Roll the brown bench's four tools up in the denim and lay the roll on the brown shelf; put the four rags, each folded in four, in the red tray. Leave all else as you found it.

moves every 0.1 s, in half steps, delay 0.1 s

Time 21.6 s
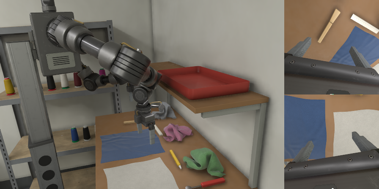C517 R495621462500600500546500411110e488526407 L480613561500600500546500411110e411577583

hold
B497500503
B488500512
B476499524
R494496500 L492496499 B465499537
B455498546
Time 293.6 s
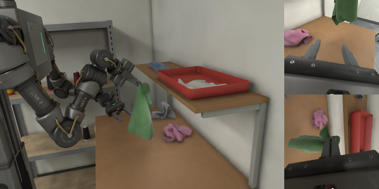C517 R492559476562564544559424528003e421585420 L469615512564528428423515437061e364583572

R500498500477478484500
R500500500479476484500
R500500502477476484500
R498500502477478484500
R500500502477478484500
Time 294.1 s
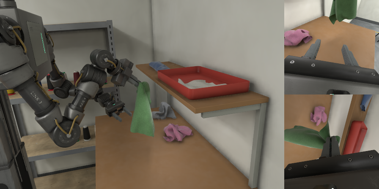C517 R491559476562564545538425554003e420585421 L469615512564528428423515437061e364583572

R500500500479476484500
R500500502479478484500
R498498502477478484500
R500500502477478484500
R500500502479476484500
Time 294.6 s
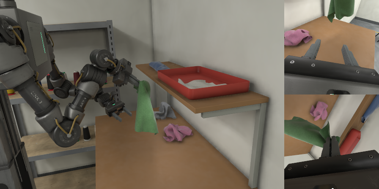C517 R491559477563564544515435574003e420585421 L469615512564528428423515437061e364583572

R498500500477476484500
R498498502477478482500
R500500502477478482500
R500500500477476484500
R500500500479476484500
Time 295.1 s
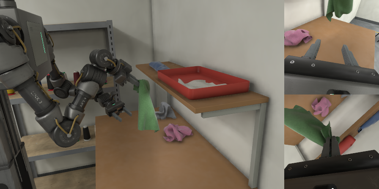C517 R491559477563564544489451586003e420585421 L469615512564528428423515437061e364583572

R498500502479478484500
R498500502483484489500
R500500500487488491500
hold
hold
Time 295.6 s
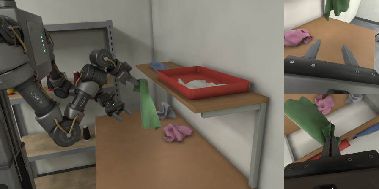C517 R491559477563564544469468590003e420585422 L469615512564528428423515437061e364583572

hold
hold
hold
hold
hold
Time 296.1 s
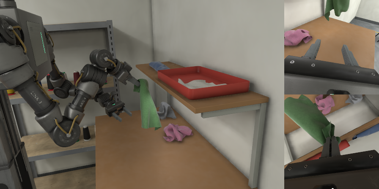C517 R491559477563564544468469590003e419585422 L469615512564528428423515437061e364583572

hold
hold
hold
hold
hold
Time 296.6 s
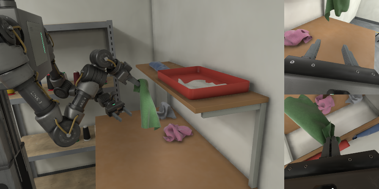C517 R491559477563564544468469590003e419585422 L469615512564528428423515437061e364583572

hold
hold
L509494487498504500497
L518488475496510502496
L529480462494516504500
L536476453492518503500
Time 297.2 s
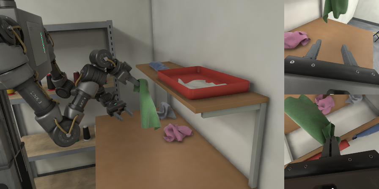C517 R491559477563564544468469590003e420585422 L471613508560527425420513441057e368583571

L540474449492520505500
L538474449492522505496
L538472451492522503500
L536474451492520503500
L538472451492520503500
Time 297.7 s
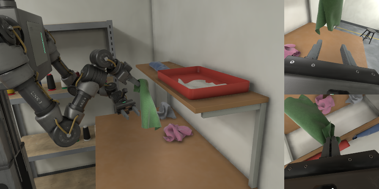C517 R491559477563564544468469590003e420585422 L481607495545522413411506456053e388579568

L536472451492520501497
L529478462494516502500
L520486473496512502500
L509494487
R498498502 L502496496
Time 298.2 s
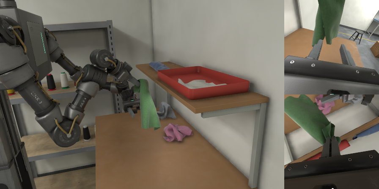C517 R491559477563564544468469590003e420585422 L489601485531517407405502468050e407572562

hold
hold
hold
hold
hold
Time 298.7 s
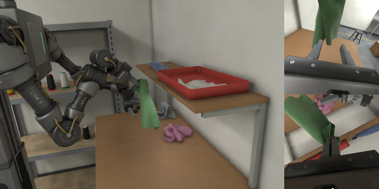C517 R491559477563564544468469590003e420585422 L489601485531517407405502469050e408572561

hold
hold
hold
hold
hold
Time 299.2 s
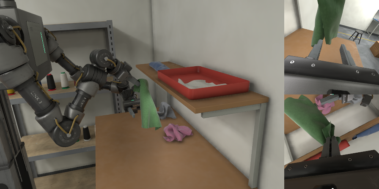C517 R491559477563564544468469590003e420585422 L489601485531517407405502469050e408572561

hold
hold
hold
hold
hold
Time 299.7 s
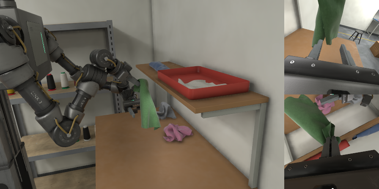C517 R491559477563564544468469590003e420585422 L489601485531517407405502469050e408572561

hold
hold
hold
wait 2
L503502490
L508504479
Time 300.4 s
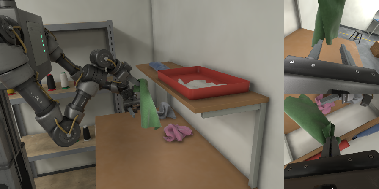C517 R491559477563564544468469590003e420585422 L489601485531517407405502469050e408572561

L513508465
L517510459
L519508455
L519508455500500500503
L517510455500500500503
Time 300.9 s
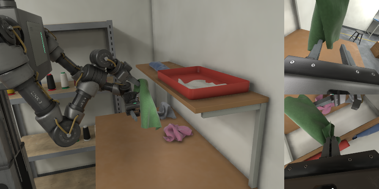C517 R491559477563564544468469590003e420585422 L493603477531517407405502469050e413571555

L517508459
L513506465
L508506477
L505502488
hold
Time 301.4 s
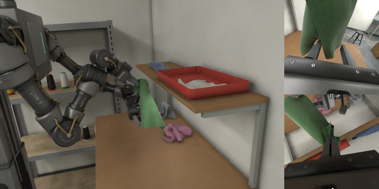C517 R491559477563564544468469590003e420585422 L496605467531517406405502469053e418569547

L500500500
hold
hold
hold
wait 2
L500500502500500500486
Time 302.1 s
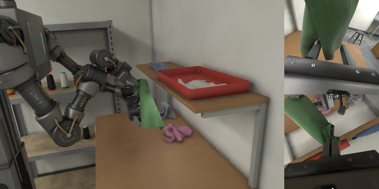C517 R491559477563564544468469590003e420585422 L497605467531517407405502469053e419569546

L498500502502500500473
hold
L498498502500500500461
L498498504
L498498504500500500490
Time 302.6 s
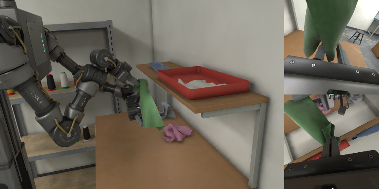C517 R491559477563564544468469590003e420585422 L496605467531518407405502469030e418569547

L498500504500500500493
L496498504500500500494
L496498504500500500495
hold
hold
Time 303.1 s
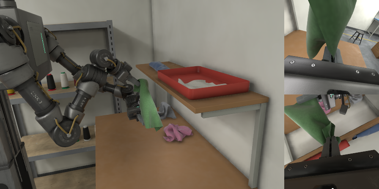C517 R491559477563564544468469590003e420585422 L495605468531518407405502469004e417570548

hold
hold
hold
L500500500
hold
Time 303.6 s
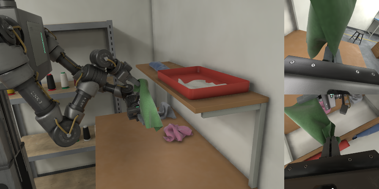C517 R491559477563564544468469590003e420585422 L495605468531518407405502469002e417570548

hold
hold
hold
Le501500492
L500500500e500504480
Le500506472
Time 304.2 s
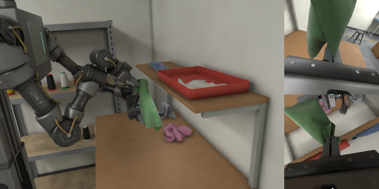C517 R491559477563564544468469590003e420585422 L496605468531518407405502469002e417570547

Le500506468
Le502504470
Le502502470
Le502502470
Le504500470
